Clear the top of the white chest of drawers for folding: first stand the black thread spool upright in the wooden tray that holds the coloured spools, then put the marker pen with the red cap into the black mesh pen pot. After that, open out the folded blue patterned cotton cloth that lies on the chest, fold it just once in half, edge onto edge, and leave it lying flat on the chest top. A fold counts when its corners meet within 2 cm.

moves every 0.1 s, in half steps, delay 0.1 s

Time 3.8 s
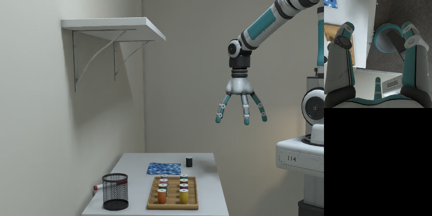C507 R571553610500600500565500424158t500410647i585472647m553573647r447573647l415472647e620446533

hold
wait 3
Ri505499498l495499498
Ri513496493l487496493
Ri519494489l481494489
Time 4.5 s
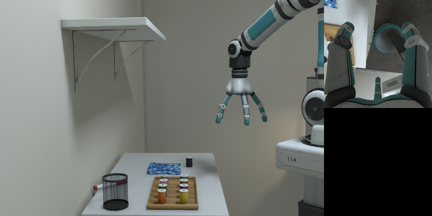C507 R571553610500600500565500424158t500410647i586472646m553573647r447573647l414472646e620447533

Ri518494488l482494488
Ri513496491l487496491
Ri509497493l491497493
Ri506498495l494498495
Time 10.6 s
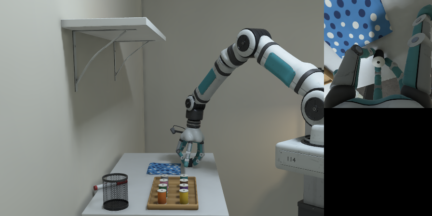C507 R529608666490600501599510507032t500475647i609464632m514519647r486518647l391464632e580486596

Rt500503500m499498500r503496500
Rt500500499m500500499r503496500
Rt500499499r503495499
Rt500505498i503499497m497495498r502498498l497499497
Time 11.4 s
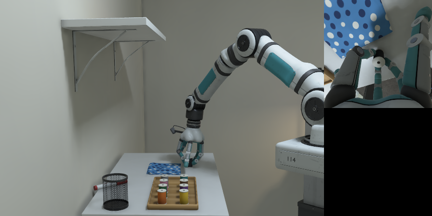C507 R529608666490600501599510507023t500478647i607465635m511517647r490514647l393465635e580486595

Ri498501501m497494498l502501501
Ri495502504l505502504
Ri496501503m498494497l504501503
R500496498i495502504l505502504
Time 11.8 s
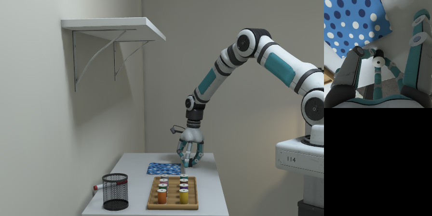C507 R529608666490600501599510507023t500478647i604466637m511517647r490513646l396466637e580486595

R500478498
R499454496500498500500
R497430485500494500500i499500500m498494497r501498499l501500500
R495422470500490500500
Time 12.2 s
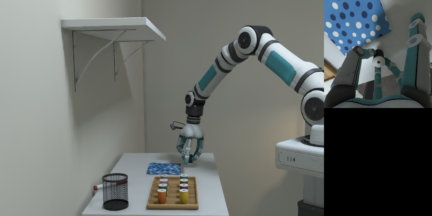C507 R529603666490600501599510508023t500478647i600468640m511517647r490513646l400468640e581483594

R489444442500478500500
R483476414500468500500i498501501m498493497l502501501
R478494400500462500500
R478498398500462500500t500507497i496501502r501497499l504501502
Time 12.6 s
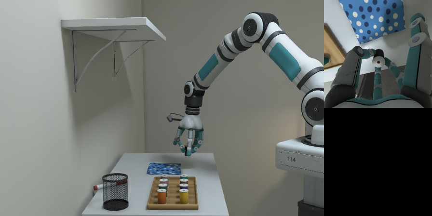C507 R527592655490599499597510523023t500478647i600468639m511516647r490513646l401468639e583474585

R480500401500462500500t500508497i496501502m497492497l504501502
R480500401498462500500t500509496i495501503m497492496r502496498l505501503
R480498401498462500500t500508496i495502503m497491496l505502503
R480498401498462500500i495502503l505502503
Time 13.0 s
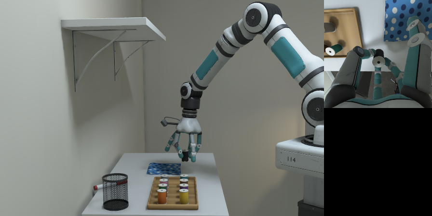C507 R522592631491600496585510552023t500478647i594469642m512516647r490513646l406469642e582467576

R480500403500464502500
R483506408500466502500
R487526431498474500500
R493546457498484500500
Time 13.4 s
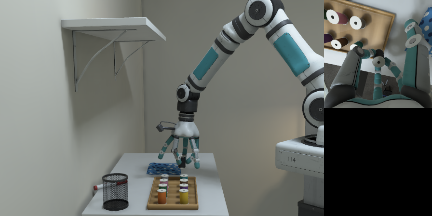C507 R518594611492599494568510573023t500478647i591471645m512516647r490513646l409471645e581463567

R498554481
R499546494500498500500
R500534500
R502522499
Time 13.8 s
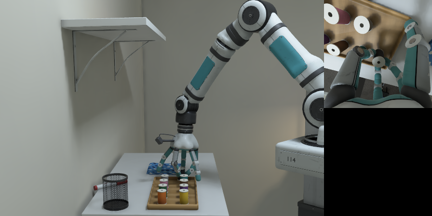C507 R517603607492599493565510576023t500478647i590471645m512516647r490513646l410471645e576466568

R502510499i499500500r501497499l501500500
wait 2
Rt500504498m498495498r501499499
Rt500501500i501500500m500499500r500500499l499500500
Rt500499500m500501500r500501500
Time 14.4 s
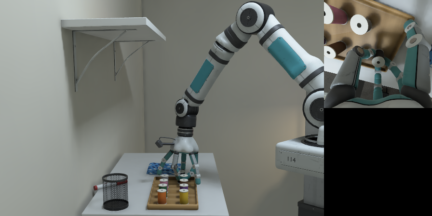C507 R517606607492599493565510576023t500477647i589471645m512516647r490513646l411471645e575468569

Rm501501500r499501500
Rt500499499r499501500
Rm501501500r499501500
Rt500495500i501500499m504504500r497504500l499500499
Rt500494500i511496493m505506500r494508501l489496493
Rt500495500i513496492m504505500l487496492
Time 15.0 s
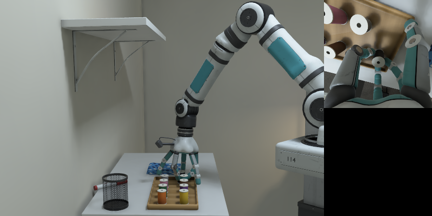C507 R517606607492599493565510576028t500475647i590471645m513518647r489515646l410471645e575468569

Rt500499500i513496492m502503500l487495492
Rt500501500i511496492r498503500l489496492
Rt500502500i509497493l491497493
Ri508497494l492498493
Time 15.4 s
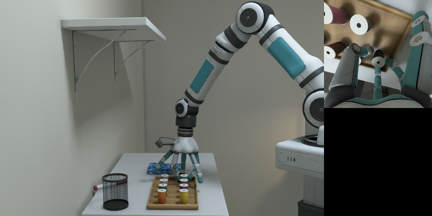C507 R517606607492599493565510576041t500470647i603467637m517523647r484522647l397467637e575468569

Ri506498495
Rl497499497
Rl498499499
hold
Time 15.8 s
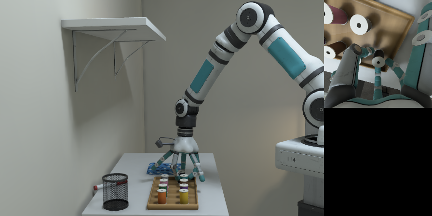C507 R517606607492599493565510576040t500472647i613463629m517523647r483523647l388464629e575468569

R502488499
R502468499
R502448499
R500434498
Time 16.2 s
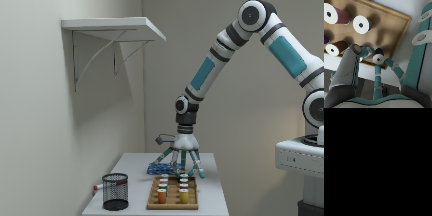C507 R517602607492599493565510576040t500472647i613463629m517523647r483523647l387463629e576466568

R494432501500494500500t500501500m499499500r501499500
R480444506500484500500
R465464508501476502500
R454482512501470502500
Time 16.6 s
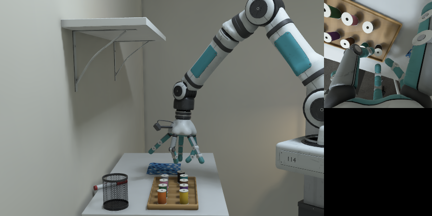C507 R515590608492599493559510580039t500473647i613463629m516522647r484522647l387463629e581462564

R450494513501464502500
R450498513501462502500
R450498511503464503500
R451498509503464503500
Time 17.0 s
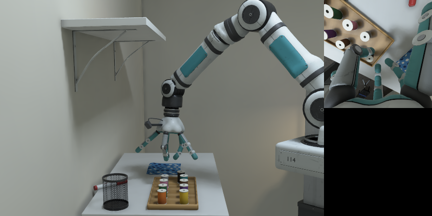C507 R504588611493599492536510593038t500473647i613463629m516522647r484522647l387463629e576466566

R453498508503464503500
R453500508503464505500
R454500506501464504500
R454500504501464502500
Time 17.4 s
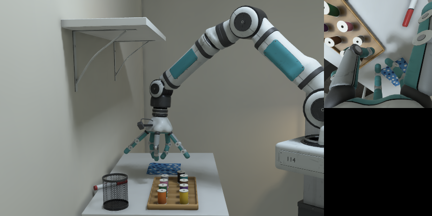C507 R493589613492599492509508599038t500473647i613463629m516522647r484522647l387463629e570471568

R454498504503464503500
R456500502503464503500
R457500500503464503500
R457502500503464505500
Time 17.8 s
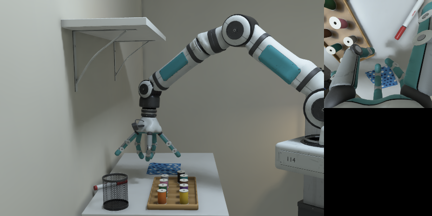C507 R483589613493599492482507598038t500473647i613463629m516522647r484522647l387463629e564477570

R457500498503464505500
R459502499501464502500
R460502497501464502500
R460502495503464503500
